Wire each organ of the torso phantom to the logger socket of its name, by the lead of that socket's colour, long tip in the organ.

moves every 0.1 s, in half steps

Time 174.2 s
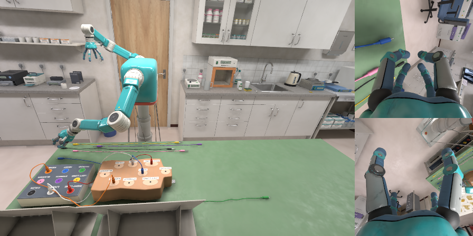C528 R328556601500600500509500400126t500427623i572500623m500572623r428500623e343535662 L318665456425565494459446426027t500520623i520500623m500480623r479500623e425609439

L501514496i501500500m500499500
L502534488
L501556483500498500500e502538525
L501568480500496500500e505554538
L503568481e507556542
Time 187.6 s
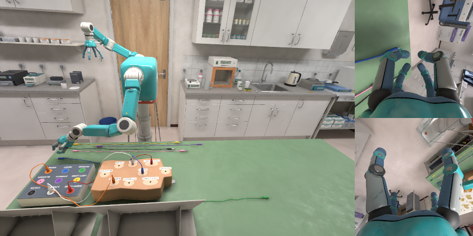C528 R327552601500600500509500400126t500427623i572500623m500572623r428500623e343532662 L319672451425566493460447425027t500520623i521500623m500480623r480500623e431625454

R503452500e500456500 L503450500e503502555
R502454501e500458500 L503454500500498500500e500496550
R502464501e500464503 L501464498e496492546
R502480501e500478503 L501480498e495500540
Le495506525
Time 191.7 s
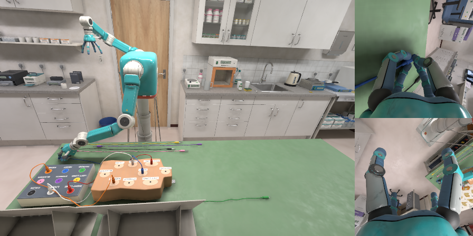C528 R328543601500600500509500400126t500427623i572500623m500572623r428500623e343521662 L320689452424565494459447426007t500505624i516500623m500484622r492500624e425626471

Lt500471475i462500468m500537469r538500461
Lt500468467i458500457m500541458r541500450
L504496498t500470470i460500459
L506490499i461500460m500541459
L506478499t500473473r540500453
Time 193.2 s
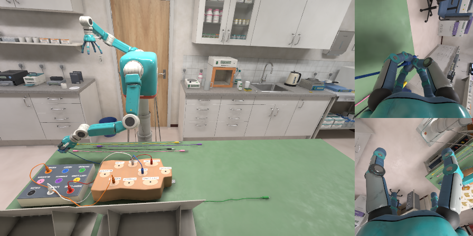C528 R328543601500600500509500400126t500427623i572500623m500572623r428500623e343521662 L324671452424564495452438437001t500500620i512500622m500485622r494500622e434625467

L522430492461542488500e520448426
L523434488454544483500e512438424
L524440484451542477500
L524446478451540475500
L525450474451538472500
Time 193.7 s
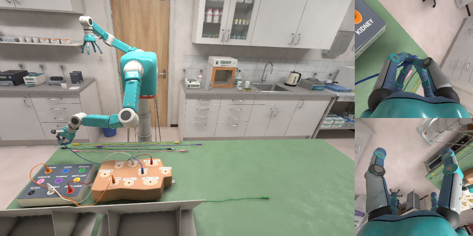C528 R328543601500600500509500400126t500427623i572500623m500572623r428500623e343521662 L330656447436576493424435492001t500500620i512500622m500485622r494500622e436608448

L527454468450534469500
L528458463450532466500
L529462459451530465500
L533466454451526462500
L536468447452520460500
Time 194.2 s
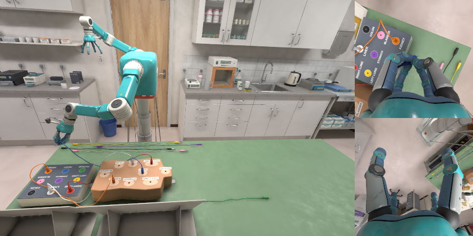C528 R328543601500600500509500400126t500427623i572500623m500572623r428500623e343521662 L339646435459586470412471539001t500500620i512500622m500485622r494500622e431589435

L540470437454514459500
L543476429455506457500
L546494424461498457500
L544518425465494458500
L529558453477492462500
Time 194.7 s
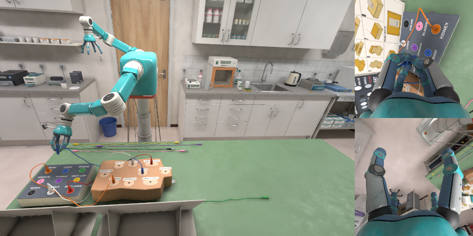C528 R328543601500600500509500400126t500427623i572500623m500572623r428500623e343521662 L351646415492580440413523543001t500500620i512500622m500485622r494500622e424581433

L510590482486490470500
L500590497493492481500t500477479i466500469m500536469r536500463
L499572502496492489500t500475476i463500464m500539464r539500457
L500548503498494496500t500475477i464500465m500538465r538500459e473522517
L502528501498496499500t500480483i469500474m500533474r534500469e481506507
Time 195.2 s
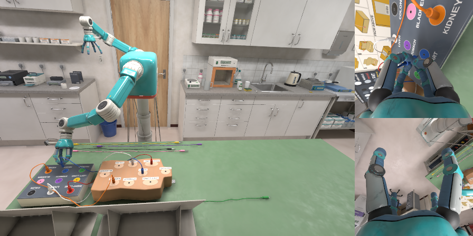C528 R328543601500600500509500400126t500427623i572500623m500572623r428500623e343521662 L352666415507576436414538535001t500500620i512500621m500485622r494500622e413593440

L503510500r533500469
hold
hold
hold
L501506506502500501500
L498514509503500503500
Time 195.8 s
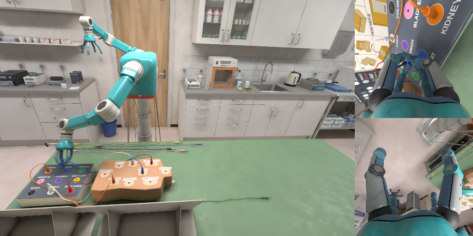C528 R328543601500600500509500400126t500427623i572500623m500572623r428500623e343521662 L351667415507577436414537535001t500500620i512500622m500485622r494500622e412594440

L501514506
L503508503e496496499
L506504499e493490496
L505502497e493492496
L504504498
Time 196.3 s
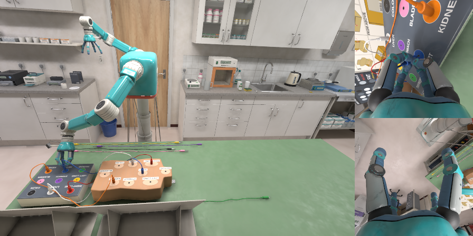C528 R328543601500600500509500400126t500427623i572500623m500572623r428500623e343521662 L352670416507577437414537535001t500500620i512500622m500485622r494500622e411593440

L504502498
L504502498t500479481i468500472m500535472r535500466
L504504498
L504506498t500476478i465500467m500538467r538500461
L503508500501500498500t500474474i462500461m500540461r540500454
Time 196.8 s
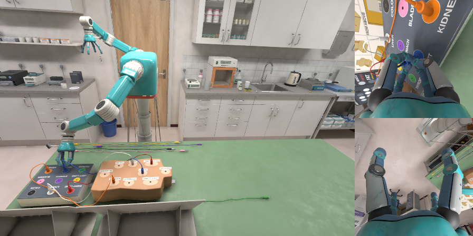C528 R328543601500600500509500400126t500427623i572500623m500572623r428500623e343521662 L352671416506577437414536535001t500500620i512500622m500485622r494500622e411593440

Lt500473472i461500458m500541458r540500451
hold
Lt500473473i461500459
Lr540500452
hold
L504500498
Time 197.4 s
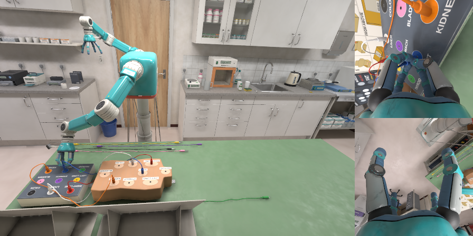C528 R327543601500600500509500400126t500427623i572500623m500572623r428500623e343521662 L352672416507578437414536536001t500499620i512500622m500485622r494500622e411594440

L503504500
L502512501
L500516503
L500520503
L503524503
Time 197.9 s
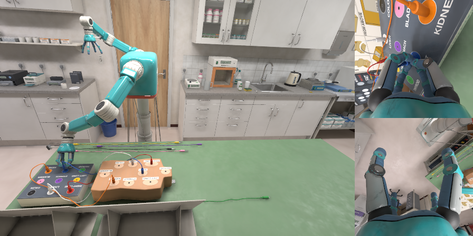C528 R328543601500600500509500400126t500427623i572500623m500572623r428500623e343521662 L351674416507577436414537535001t500499619i511500621m500484622r494500622e410595442

L503522503
L502522504
hold
L503522503
hold
L503520503t500475475i463500460m500542459r540500453
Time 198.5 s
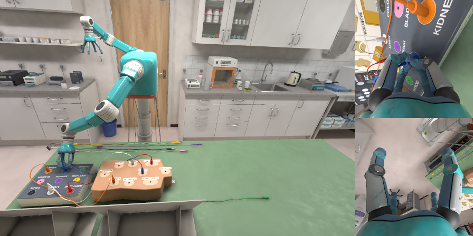C528 R328543601500600500509500400126t500427623i572500623m500572623r428500623e343521662 L351674416507576435414537534001t500498619i511500621m500484622r494500622e409596442

L503510503t500484484i469500472m500535471r532500468
L502498501t500504498i489500492m500516491r510500491
L502496501t500519503i507500501m500498500r489500500
Lt500521505i510500502m500496502r487500502
L500496500t500517505i510500502m500496501r489500502
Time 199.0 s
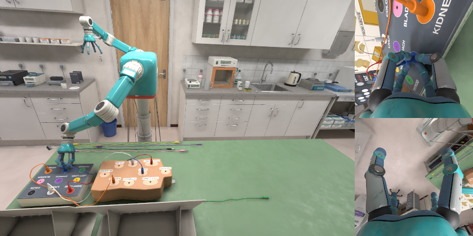C528 R328543601500600500509500400126t500427623i572500623m500572623r428500623e343521662 L351674416507577437414537535021t500516622i517500622m500481623r485500622e410595442

L501496498i508500502m500497501
L501496498i502500501
L502494501i499500500r496500501
L502486507m500501500
L501476511
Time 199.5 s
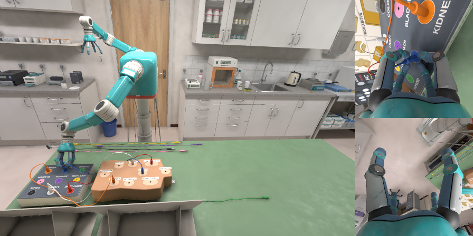C528 R328543601500600500509500400126t500427623i572500623m500572623r428500623e343521662 L351672417507577437414537535027t500520623i520500623m500479624r480500623e410594441

L499460520r499500500
L498444530500498500500r501500500
L499418536502494501500
L508404538503490500500
L547426534503486500500
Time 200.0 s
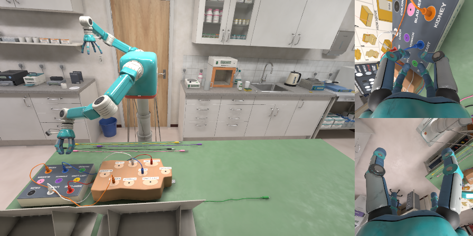C528 R327543601500600500509500400126t500427623i572500623m500572623r428500623e343521662 L351655424509578438413536533027t500520623i520500623m500480623r480500623e411587437

L591460529506484499500
L614490522506480499500
L618510518506478499500e571482487
L616522517507476498500
L616524514507476498500
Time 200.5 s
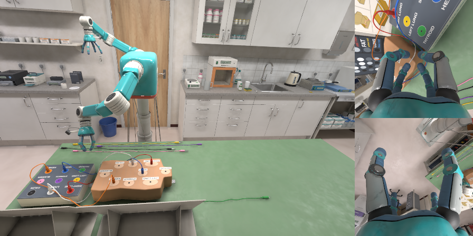C528 R328543601500600500509500400126t500427623i572500623m500572623r428500623e343521662 L383653431522581446408535515027t500520623i520500623m500480623r480500623e429579432

L616526514507474498500
L616526514505472497500
L616524514505470497500
L615524515505470497500
L614522520504470495500
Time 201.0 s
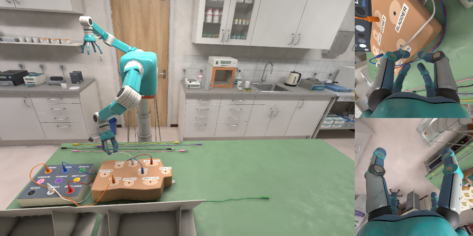C528 R328543601500600500509500400126t500427623i572500623m500572623r428500623e343521662 L415660435538583458408538491027t500520623i520500623m500480623r480500623e444571431

L616518524502470494500
L615512531502470494500
L613508537502468494500
L610502543501468493500
L606498547501470493500
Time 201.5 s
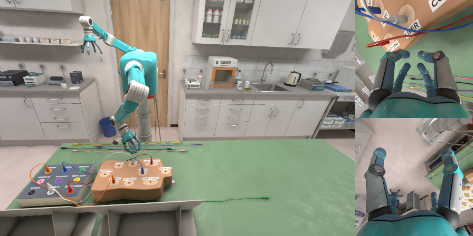C528 R328543601500600500509500400126t500427623i572500623m500572623r428500623e343521662 L447663446553580472417543465027t500520623i520500623m500480623r480500623e454564432

L604492553501470493500
L603490558499470492500
L603488560499472489500
L602486562499472489500
L602486562499474492500e528488510
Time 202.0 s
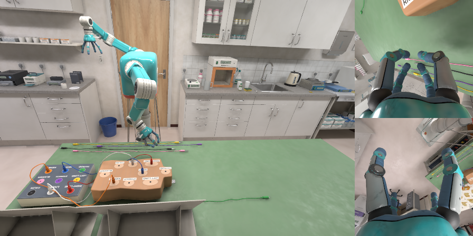C528 R328543601500600500509500400126t500427623i572500623m500572623r428500623e343521662 L475660462565575488433549444027t500520623i520500623m500480623r480500623e464560435

L602486562499476492500e512490505
L602486562498476490500e506502505
L601488561496478489500e512508505
L602492562498480490500e528514513
L601500561498482493500e534522518
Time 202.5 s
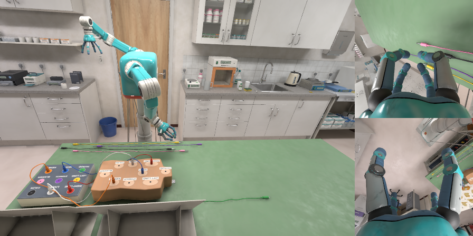C528 R327543601500600500509500400126t500427623i572500623m500572623r428500623e343522662 L501657478572569499449552432027t500520623i520500623m500480623r480500623e468560437

L590514554498484493500e538534524
L570530541498488493500
L540538523498494496500
L515536510
L502520501
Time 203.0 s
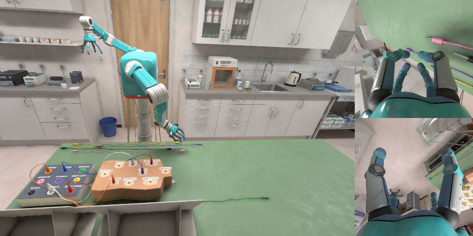C528 R328543601500600500509500400126t500427623i572500623m500572623r428500623e343521662 L516665488575566504458553427027t500520623i520500623m500480623r480500623e477570443

hold
L500500500
hold
L501500498500498500500t500501500m500499500r499500500
L502512494
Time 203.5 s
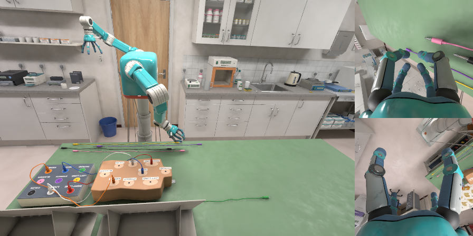C528 R328543601500600500509500400126t500427623i572500623m500572623r428500623e343521662 L517666488575566505458553426027t500520623i520500623m500480623r480500623e477570444

L505530488
L510550485500498500500
L513562482500496500500
L508562484500496500500
L506554490
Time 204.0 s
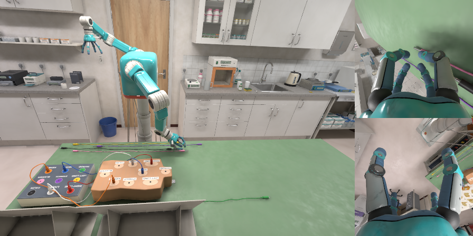C528 R328543601500600500509500400126t500427623i572500623m500572623r428500623e343521662 L519681484575565507460553425028t500521623i520500623m500479623r479500623e478579447

L504538495
L501526498
L501516498
L498512499t500496500i495500500m500505500r505500500
L498508499t500496500m500506500
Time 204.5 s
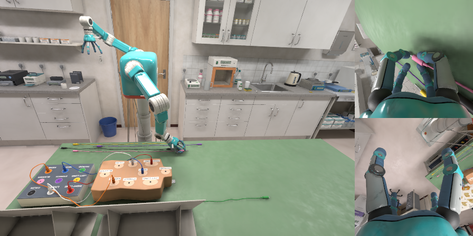C528 R328543601500600500509500400126t500427623i572500623m500572623r428500623e343521662 L519687483576565507460554425023t500517622i518500623m500481624r483500623e479585450

L498508499t500499501i495500500r501500501
L498508499t500503501i494500500m500506500r497500501
L497508497i494500500m500506500
Li494500500m500506500
Li494500500m500507500r497500501
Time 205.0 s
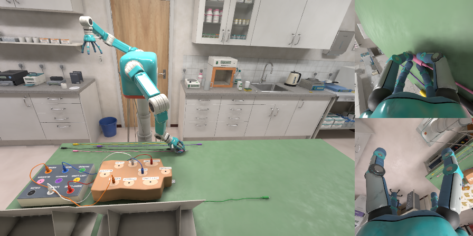C528 R328543601500600500509500400126t500427623i572500623m500572623r428500623e343521662 L519687483576565507461554426014t500517622i511500624m500489624r484500622e478585450

L496508499i494500499m500507499
Li494500499m500507499
Lt500495498i489500494m500511494r508500497
Lt500482490i472500477m500528477r527500483
Lt500471478i461500456m500539455r539500465
Lt500469475i460500450m500540450r541500459
Li461500452
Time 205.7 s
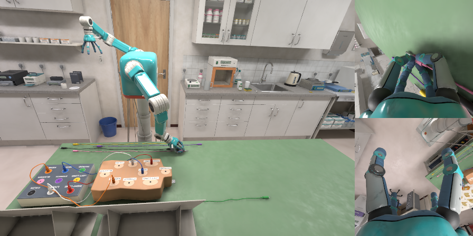C528 R327543601500600500509500400126t500427623i572500623m500572623r428500623e343521662 L519687483576565507461554425005t500514621i505500622m500496622r486500622e478586450

Lm500538452
Lm500538454
Lt500473477
hold
L497506497
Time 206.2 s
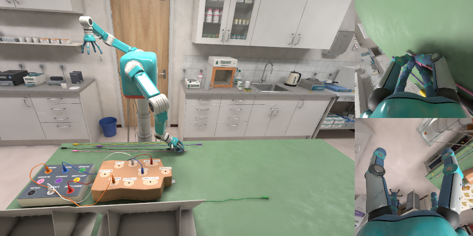C528 R327543601500600500509500400126t500427623i572500623m500572623r428500623e343521662 L519687483576564507461554425003t500513620i505500622m500496621r486500622e478586450

L497500497
L497492497
L496478499
L496466499t500475481i463500459m500535460r538500464
L494464501t500480486i468500469m500531470r533500473
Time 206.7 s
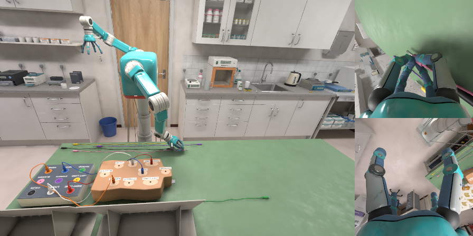C528 R328543601500600500509500400126t500427623i572500623m500572623r428500623e343521662 L518683483575565507460553425003t500513620i505500622m500497621r486500622e478582448

L496468499t500481487i468500471m500530472r532500475
hold
L500494500i468500470
hold
hold
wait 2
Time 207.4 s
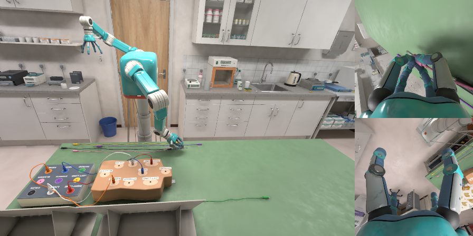C528 R328543601500600500509500400126t500427623i572500623m500572623r428500623e343521662 L517679483575565507460553425003t500513620i505500622m500497621r486500622e478579446

L497480500503502500500
L494460501508502499500e481474479
L488434498519502495500
L481414495530504489500
L470402486537504487500
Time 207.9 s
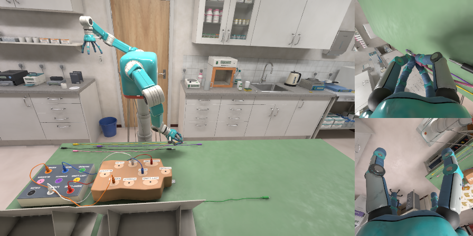C528 R328543601500600500509500400126t500427623i572500623m500572623r428500623e343521662 L515668483577563512460562432003t500513620i505500622m500497621r486500622e471569439

L455400476540502486500t500478484i465500464m500533466r535500469
L438414459536498491500t500475481i463500459m500536460r538500464
L423434443532494496500t500473477i461500452m500537454r540500458
L413460433526486503500
L410484427518478513500i461500453r540500459
